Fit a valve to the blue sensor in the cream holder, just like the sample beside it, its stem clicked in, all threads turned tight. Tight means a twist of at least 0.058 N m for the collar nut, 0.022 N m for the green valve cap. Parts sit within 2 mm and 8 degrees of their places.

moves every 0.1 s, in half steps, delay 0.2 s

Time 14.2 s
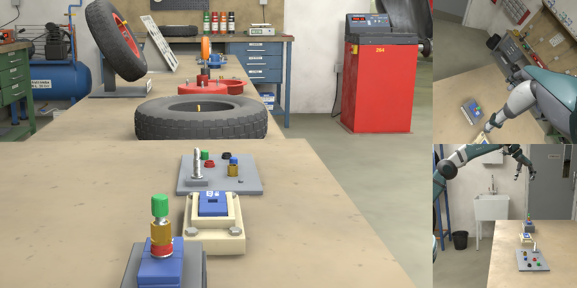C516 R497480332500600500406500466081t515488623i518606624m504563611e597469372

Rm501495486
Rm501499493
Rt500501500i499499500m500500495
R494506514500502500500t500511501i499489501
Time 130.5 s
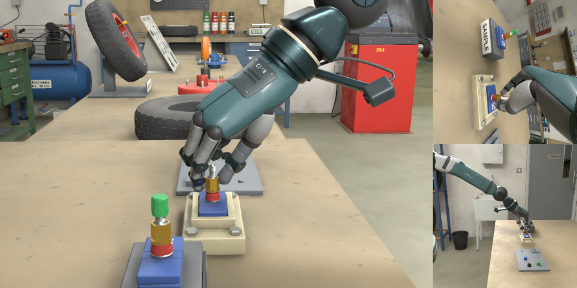C516 R498546376473589536420500440006t515531624i516562626m507543574e613460385

R500500500502498502500t500499500i500495500
R500502500496506496500t500504499i500495498
R498502502486516490500t501508497i501491496m500500498
R494502504476528486500t501513496i502490496m500500497
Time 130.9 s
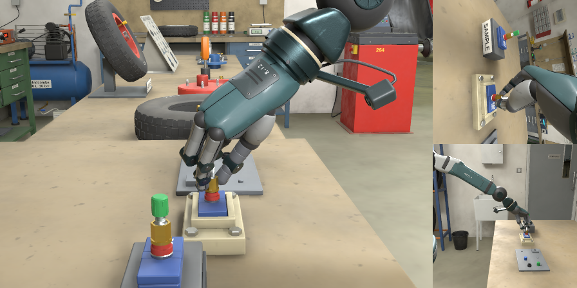C516 R498546376472589536420500439003t515532625i516557626m507543574e613460385

R492500506462548480500m500500497
R494500508450566478500m500500497
R496502510444576484500t502511497m500500497
R498502510444578490500m500500497
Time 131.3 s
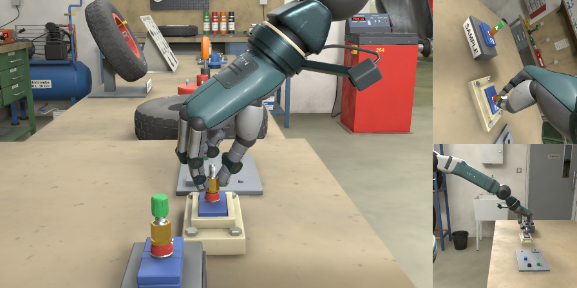C516 R498546376493598517405499469001t514534624i517557626m507543570e609461386

R500504512444578498500
R504506512444574506500m500500497
R506506510448566514500
R506506508456552516500
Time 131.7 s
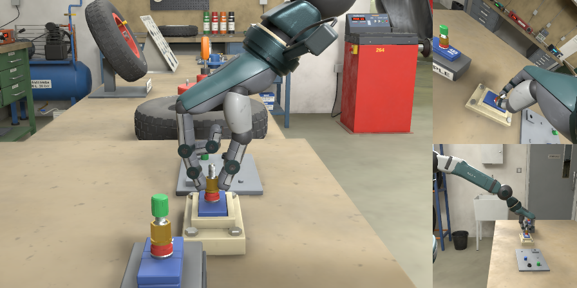C516 R498546377494598479403500524001t514534624i517557626m507543567e610460387

R504504504474530510500t504510497m500500497
hold
hold
R500502500m500501499
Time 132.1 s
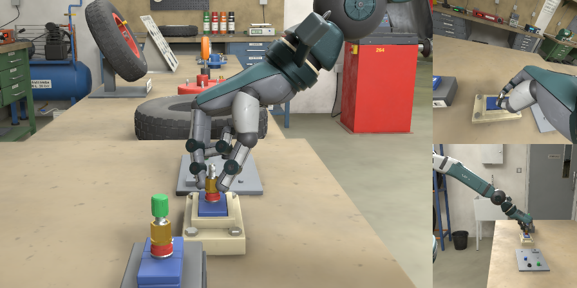C516 R498547377480590462412500547001t515534624i517557626m507543564e613459388

Rt502508498i501492497
R500502500502498500500t500503499i500497499
R500500498506494498500t500499500i500501500m500499501
R498500498512486494500t500497500i500503500
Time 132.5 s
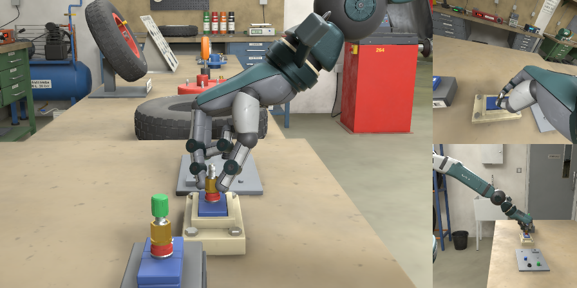C516 R498547377480591463412500547002t515534624i517558626m507544563e613459388

R496498496518478492500t500495500i500504500
R494496494534460490500t500496500
R496494490548438488500t500499500i499504500m500500502
R496496490556428492500i499502500m500498503
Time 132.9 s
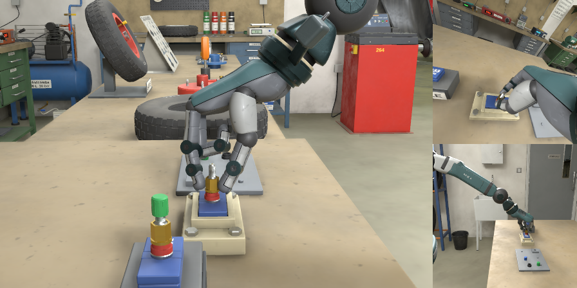C516 R498546377491596474405499530007t515530624i516562626m507543564e611460388

R498498490556424500500m500500506
R502498488556422508500
R506498488554424514500m500500504
R508500490550432520500m500500502
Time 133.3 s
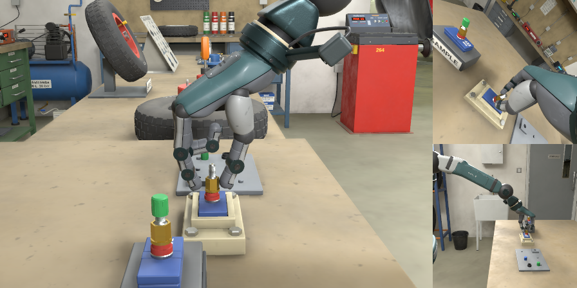C516 R498546376496599512403499476008t515530624i516564626m507543569e609461386

R508502492544444524500m500500502
R504502496528466516500m499500502
hold
Rm500501502
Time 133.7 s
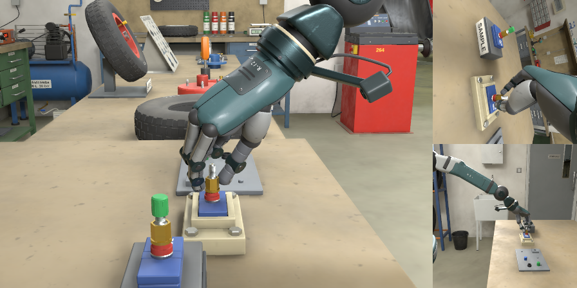C516 R498546376473589536420500440007t515530624i516564626m507542572e612460385

hold
R502500498500500500500t500505500i500494500m500501502
R502500500502498502500
R502500500504496504500i500494500
R500500500502498502500t500499500i501493500
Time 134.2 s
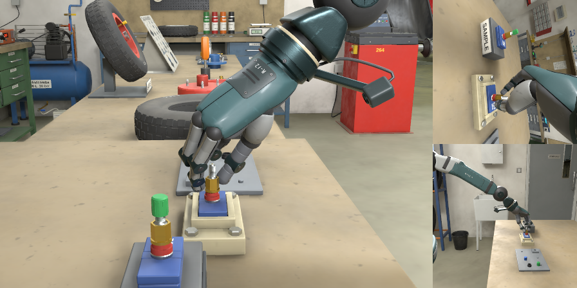C516 R498546376473589536420500439005t515532624i516561626m506543574e613460385

R498502500496506496500t500503499i501495498m500500499
R496502502486516490500t501508498i502492497m500500497
R496502504476528486500t502513496i502491496
R494500506462548480500m500500497
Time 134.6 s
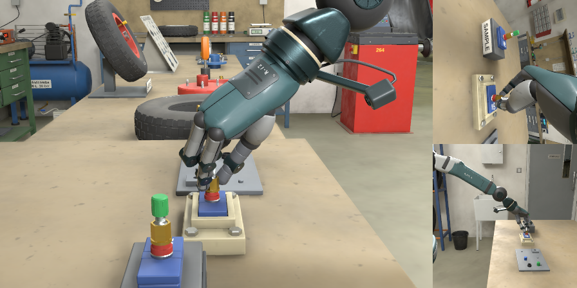C516 R498546376474590535420500441003t515532625i516557626m506543574e612460385

R492500508450566478500i501490497m500500497
R494502510444576484500t502511497m500500497
R498502510444578492500m500500497
R502504512444578500500
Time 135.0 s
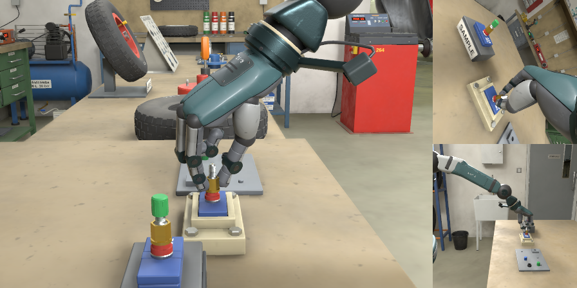C516 R497546376496599513403499475001t515534624i516557626m506544570e609461386

R504506512444574506500i502489496m500500497
R506506510448566512500
R506506508456552514500
R504506504474530510500m500500497
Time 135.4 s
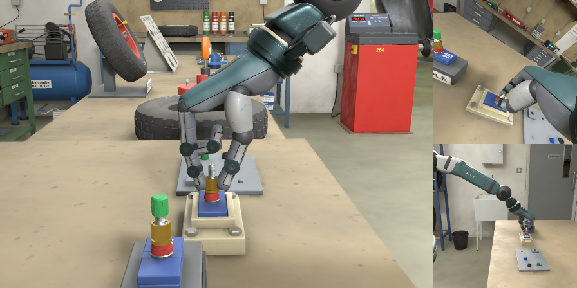C516 R498546377492596475405499530001t514534624i516557626m506544567e612460388

hold
hold
Rm500501498
Rt502508498i501492497m500501499
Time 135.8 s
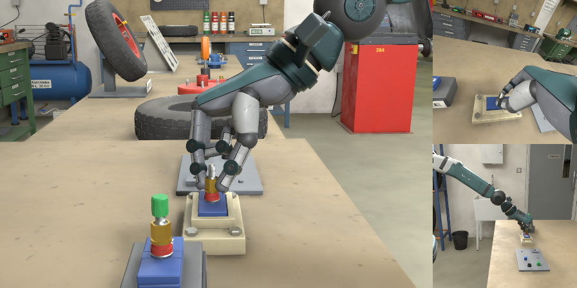C516 R498547377480590462412500547001t515534624i516557626m506544564e613459388

R500502498504496500500t500503499i500497499m500500501
R500500498506492498500t500499500i500501500m500499501
R498500498512486494500t500497500i500503500
R498500496518478492500t500495500i500504500
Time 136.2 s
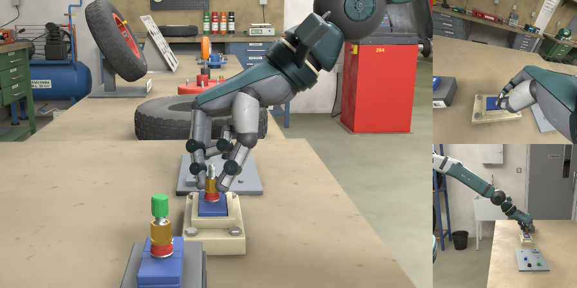C516 R498547377481591463411500546002t515534624i516558626m506544564e613459388

R496496494534460490500
R494494492548438488500t500499500i499504500m500500501
R496496490556426492500m500498503
R498498488556424500500m500500507
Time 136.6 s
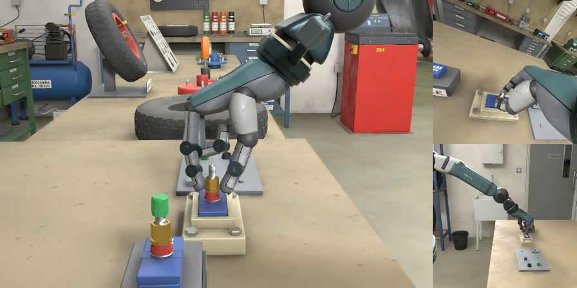C516 R498546377494597478403499525008t514529624i516562626m506544564e610461387

R502496488556424508500m500501505
R506498488554424514500m500500504
R508502490550432520500m500500502
R508502492544444524500m500500502
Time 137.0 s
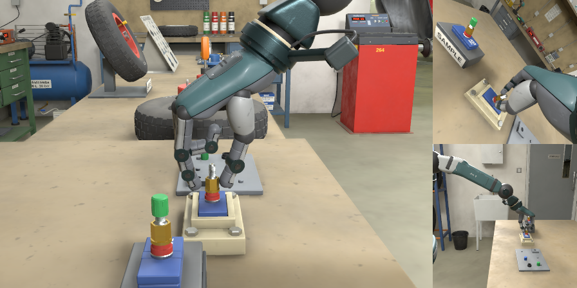C516 R498546376494598517405499470008t515530624i515564626m507543570e609461386

R504502496528466516500m500500502
Rm500500502
R500500500m500500502
hold
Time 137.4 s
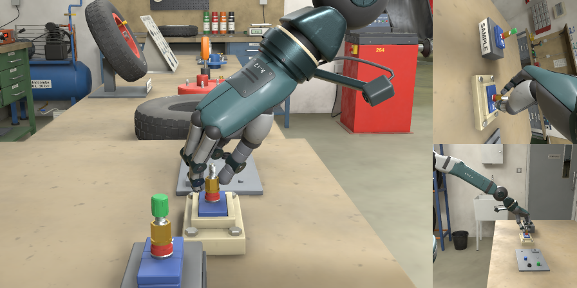C516 R498546376473589536420500440008t515530624i515564626m507543572e612460385

hold
hold
R500500500502496502500t500505500i500494500
R500500498504494504500
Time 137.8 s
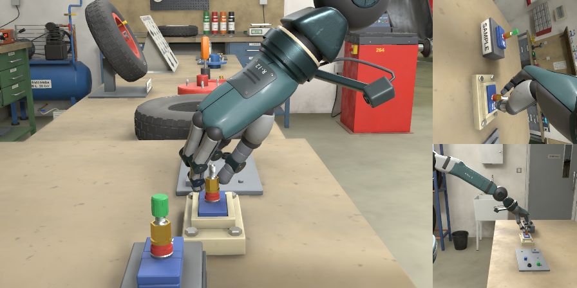C516 R498546376473589536420500440008t515530624i515564626m507543574e613460385

R500500500500498502500i501493500
R500502500494506496500t501499500i501493500
R498502502486516490500t501502499i501497499
R494502504478528486500t501506498i501494497m500500499
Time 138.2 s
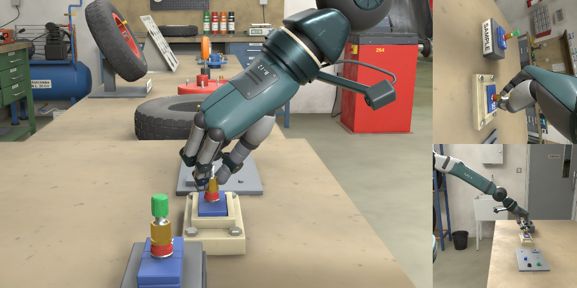C516 R498546376472589536420500440003t514533625i516558626m507543574e613460385

R494502506462548480500t501512497i501491496m500500497
R494500508450566478500t501512497i501490497
R494500510446574484500t502512497m500500497
R496502512444578492500t503511497i502490496m500500497
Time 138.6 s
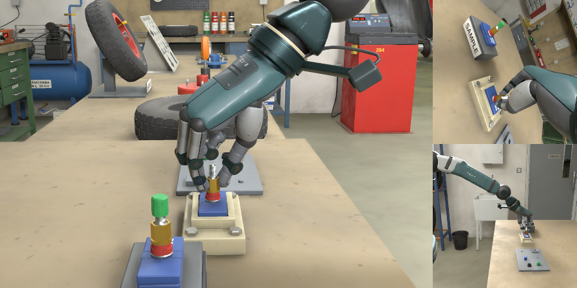C516 R498546376493598518405499468001t514534624i516557626m507543571e609461386

R500504512442578500500t503510497i502490496m500500497
R504506512442576506500m500500497
R506506510448566512500
R506506508456552514500t503510497m500500497
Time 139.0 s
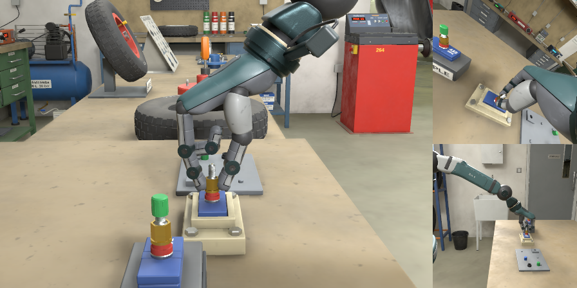C516 R498546377494597479403499524001t514534624i516557625m507543568e610460387

R504504504474530510500
hold
Rm500501498
hold
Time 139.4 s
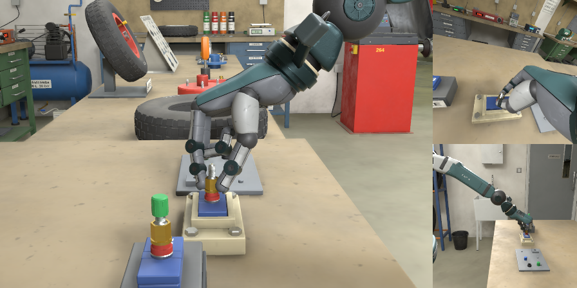C516 R498547377480590462412500547001t514534624i516557625m507543565e613459388

hold
R500502500504496500500t502508498i501493498
R500500498506492498500t500503499i500497499
R498500498512488494500t500499500i500501500m500500501
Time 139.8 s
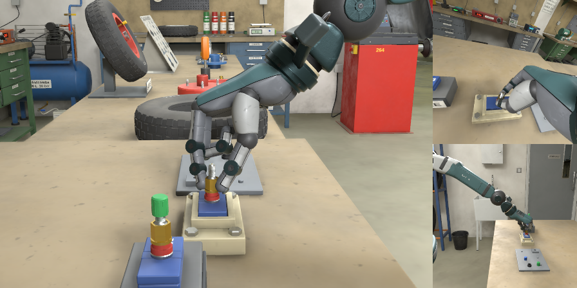C516 R498547377480591463411500546001t515534624i516557625m507544564e613459388

R496498496518480492500t500497500i500503500
R496496494534460490500t500496500i500504500
R496496490548438488500
R496496490556426492500t500499500i499503500m500499502
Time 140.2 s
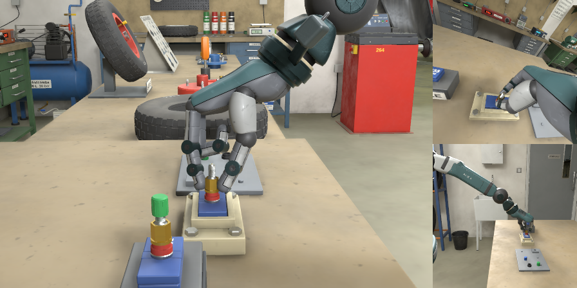C516 R498547377491596474405499531006t514532624i516560626m507544565e611460388

R498496488556424500500m500500502
R502496488556424508500m500497504
R506500488554426514500t501500500m500498504
R506502492550432520500m500498504
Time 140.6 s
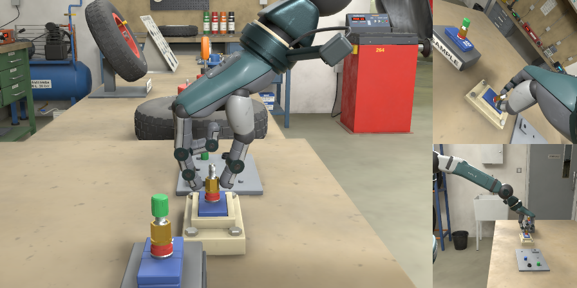C516 R498546376496599512403499476008t514530624i515563626m507543567e609461386

R506502492544444524500
R506502496528466516500m500500502
R502500498
Rm499501502
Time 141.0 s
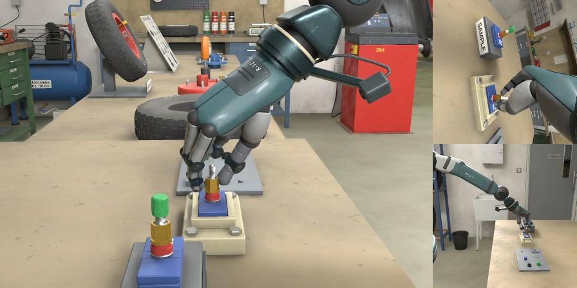C516 R498546376473590536420500440007t515530624i515563626m507541571e612460385

R500500500500500500500
hold
R500500500m500501501
Rt500504500i500494500m500501502
R500500500502498502500
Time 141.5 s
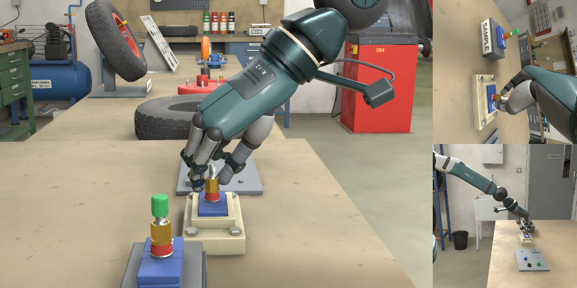C516 R498546376473589536420500440007t515530624i515563626m506542573e613460385

R502500500504496504500t500504500i501494500
R500500500502498502500t500499500i501493500
R500502500496506496500t500502499i501496498
R498502502486516490500t500507498i501492497m500500498
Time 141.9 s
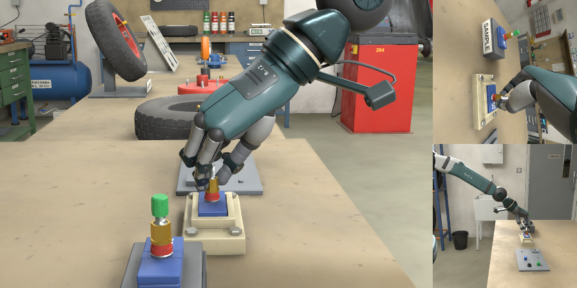C516 R498546376470588537421500438003t515533624i516558626m506543574e613459385

R496502504476528484500t501512497i501491496m500500497
R494500506462548480500
R492500508450566480500i502490497m500500497
R494502510444574484500t503511497m500500497
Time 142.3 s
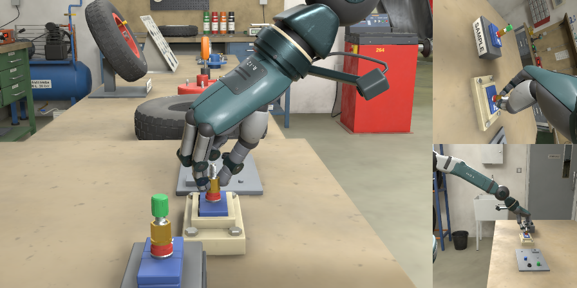C516 R498546376487596526410499456001t514534624i516557625m506543572e610461386

R498502510444578490500m500500497
R500504512442578498500
R504506510444576506500m500500497
R506506510448564514500
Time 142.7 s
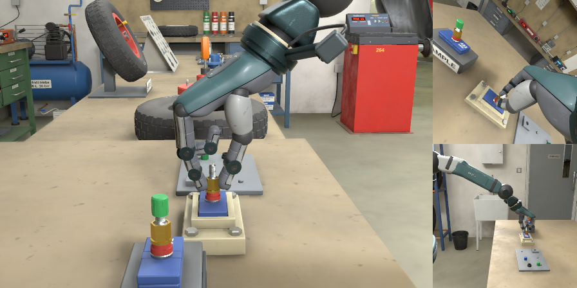C516 R498546377498599488401499511001t514534624i517557626m506543569e609461387

R506506508458552516500
R504504504474530510500t503510497i501490496m500500497
hold
hold
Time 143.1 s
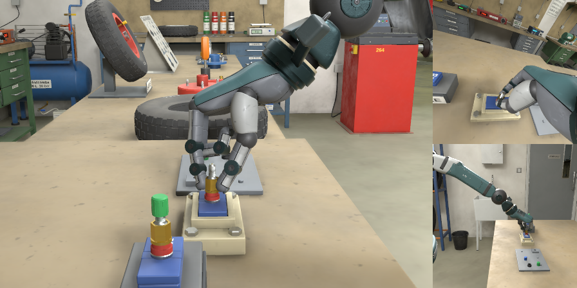C516 R498547377480591463412500547001t515534624i516557626m506544566e613459388

R500502500m500501498
Rt502507498i501492498m500501499
R500502500502496500500t500502499i500497499
R500500498506494498500t500499500i500501500m500499501
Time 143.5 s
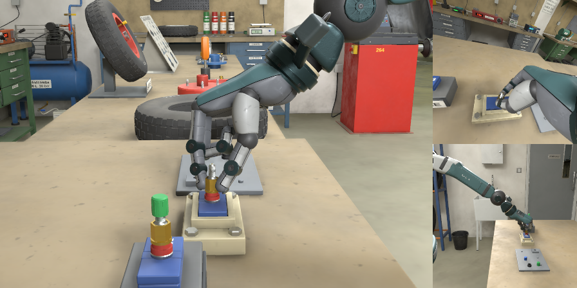C516 R498547377480591462412500547002t515534624i516557625m506545563e613459388

R498500498512488494500t500497500i500503500
R496498496518478492500t500496500i500504500
R496496492534458490500
R496494490548440488500t500499500i499504500m500500502
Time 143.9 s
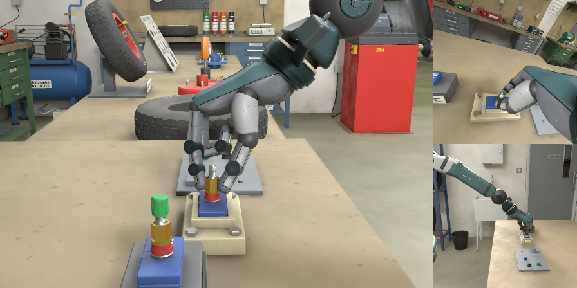C516 R498547377487594469408500539005t515531624i516560626m506544564e612460388

R496496490556428492500m500500505
R498498490556424498500m500500504
R502498488556422508500
R506498488554424516500m500500502
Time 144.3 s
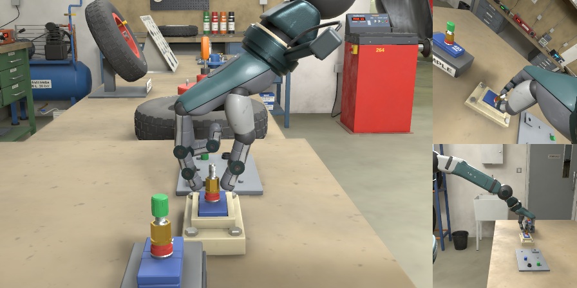C516 R498546376499600503400499490008t515530624i515564626m506543568e608461387

R506500492550432522500m500500502
R506502492544444522500m500500502
R506502496528466516500m500500502
R502500498m500500502
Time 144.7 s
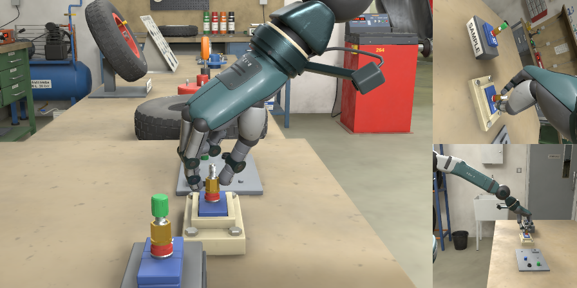C516 R498546376477591533417499444008t515530624i515564626m506543570e612460386

Rm500500502
Rm500500502
Rm500500502
hold
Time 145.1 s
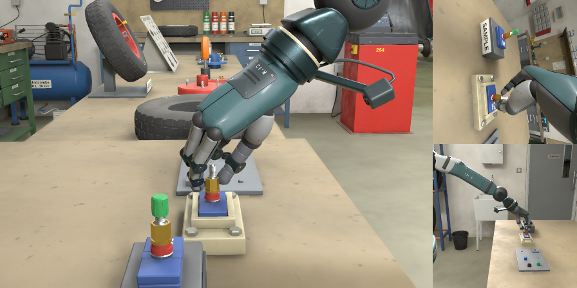C516 R498546376472589536420500440008t515530624i515564626m507543573e613460385

hold
R502502500506494504500t500504500i501494500
R504502498510488508500
R504500498506494504500t500504500i501493499
R500500500498504498500t500504500i501493500
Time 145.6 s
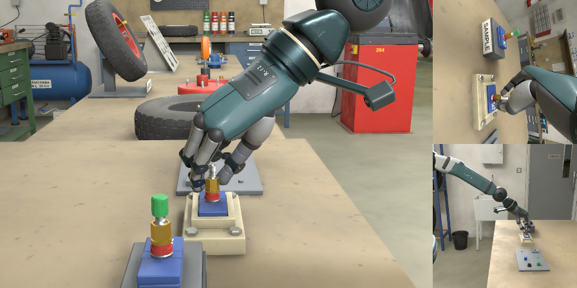C516 R498546376468587538423500437004t515532624i516560626m507543574e613459385

R496502502486516490500t500501500i500497499
R494502504476528484500t501505499i501494498m500500499
R494502506462548478500t501510497i501491496m500500497
R492500508450566476500t502511496i502490496
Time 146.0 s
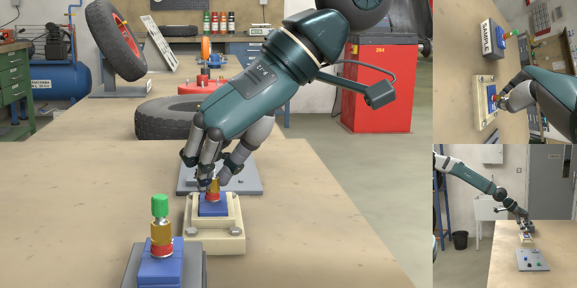C516 R498546376477592533417499445002t515533625i516557626m507543574e612460385

R494500510442576480500t502512497i502490497m500500497
R498502512442580488500m500500497
R500502512440582498500m500500497
R504504510440578506500i501489496m500500497
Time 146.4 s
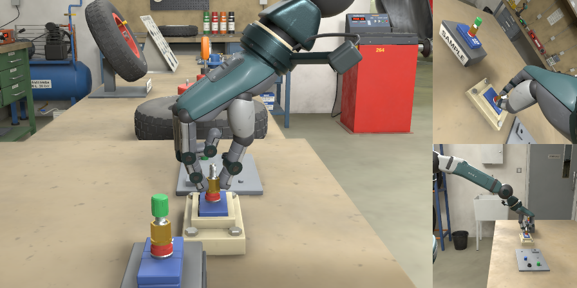C516 R498546376499600500400499494001t514534624i517557626m507543570e608461387

R506506510446568514500
R506506508456554516500t504510497m500500497
R504504504474530510500
R502504502490510504500
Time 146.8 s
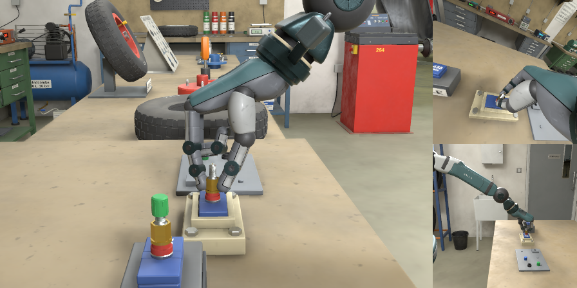C516 R498547377483592465410500543001t514534624i516557626m507543567e613460388

Rm500501498
hold
hold
Rm500501498
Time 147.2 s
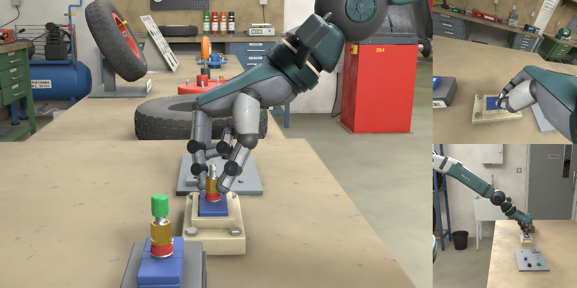C516 R498547377480590462412500547001t515534624i516557626m507544564e613459388

Rt501508498i501492498m500501499
R500500498504496498500t500503499i500497499m500499500
R500500498506492496500t500499500i500501500m500499501
R498500496512486496500t500497500i500503500
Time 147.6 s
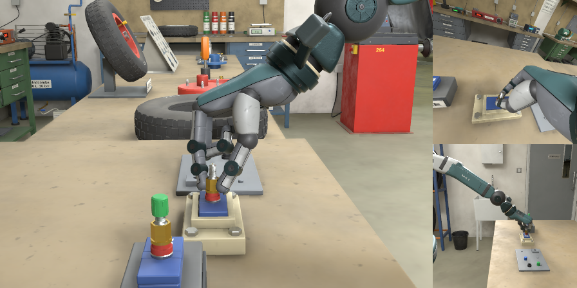C516 R498547377481591463412500547002t515534624i516557626m507545563e613459388

R496498496518478494500t500495500i499505500
R496496494534458490500
R494496490548438488500t500498500i499504500m500500502
R496496490556426492500m500500504
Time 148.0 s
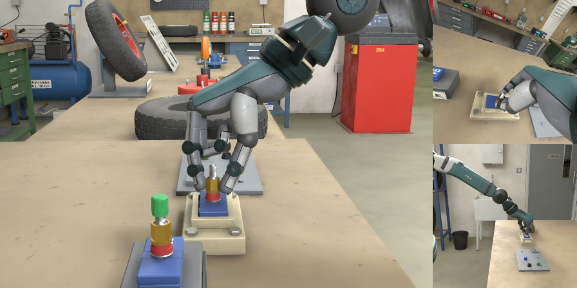C516 R498547377491596474405499530008t515529624i515562626m507544564e611460388

R498496490556424498500t500501500
R502496488556424508500m500498505
R506500488554424516500m500498505
R508502490552432522500
